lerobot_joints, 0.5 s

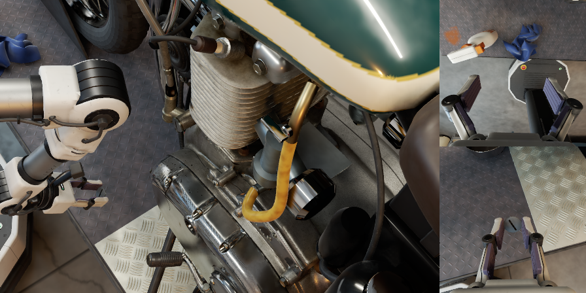R joints 83 22 128 -10 92 -3, 387 -356 558, 73 -14 -67, -22 -97 -4, 28. L joints 145 0 130 -1 -15 1, 426 249 803, 0 1 -100, 0 -100 -1, 96. Torso joints 512. Camera 212 -889 1719, 35 35 -87, 80 -60 8
{"right_j1.pos": 82.9, "right_j2.pos": 21.7, "right_j3.pos": 128.0, "right_j4.pos": -9.8, "right_j5.pos": 92.3, "right_j6.pos": -2.7, "right_grip.pos": 30, "left_j1.pos": 145.3, "left_j2.pos": 0.1, "left_j3.pos": 129.8, "left_j4.pos": -1.1, "left_j5.pos": -15.4, "left_j6.pos": 1.0, "left_grip.pos": 100, "t1.pos": 512.0}

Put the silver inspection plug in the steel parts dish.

{"right_j1.pos": 78.7, "right_j2.pos": -10.6, "right_j3.pos": 114.5, "right_j4.pos": 28.0, "right_j5.pos": 95.7, "right_j6.pos": 15.0, "right_grip.pos": 18, "left_j1.pos": 145.3, "left_j2.pos": 0.3, "left_j3.pos": 129.8, "left_j4.pos": -1.2, "left_j5.pos": -15.4, "left_j6.pos": 1.0, "left_grip.pos": 100, "t1.pos": 512.0}
